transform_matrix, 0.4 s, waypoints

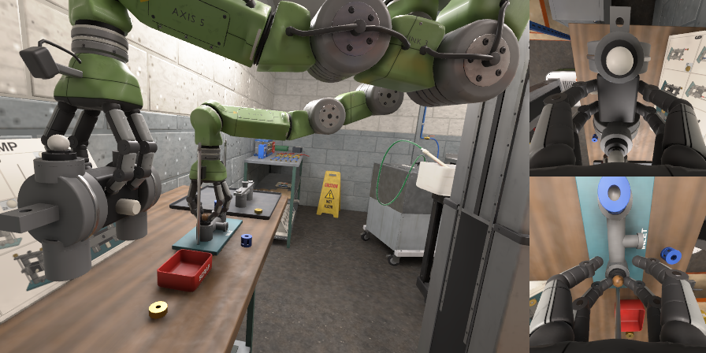R 578 -19 79, 0 0 -100, -100 3 0, 40, tips 19 -28 146, 18 28 146, -18 15 149, -18 -15 149. L 591 343 240, 0 7 -100, 100 -3 0, 47, tips 18 31 146, 18 -32 146, -18 -32 146, -18 31 146. Base. Camera 334 649 318, 14 -97 -18, -99 -15 6
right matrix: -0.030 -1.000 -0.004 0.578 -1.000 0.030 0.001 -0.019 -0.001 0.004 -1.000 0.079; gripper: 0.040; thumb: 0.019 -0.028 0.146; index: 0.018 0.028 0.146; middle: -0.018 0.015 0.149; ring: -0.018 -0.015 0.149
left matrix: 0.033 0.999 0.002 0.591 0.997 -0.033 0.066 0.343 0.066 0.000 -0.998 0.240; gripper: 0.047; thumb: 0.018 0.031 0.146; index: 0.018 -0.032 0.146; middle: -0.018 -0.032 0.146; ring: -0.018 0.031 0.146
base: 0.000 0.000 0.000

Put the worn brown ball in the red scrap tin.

right matrix: -0.004 -1.000 -0.004 0.561 -1.000 0.004 0.000 -0.019 0.000 0.004 -1.000 0.109; index: 0.018 0.029 0.146; middle: -0.018 0.007 0.146; ring: -0.018 -0.007 0.146
left matrix: 0.033 0.999 0.003 0.590 0.997 -0.033 0.069 0.343 0.069 0.001 -0.998 0.244; gripper: 0.032; thumb: 0.019 -0.004 0.130; index: 0.019 0.018 0.119; middle: -0.017 0.018 0.120; ring: -0.017 -0.019 0.119
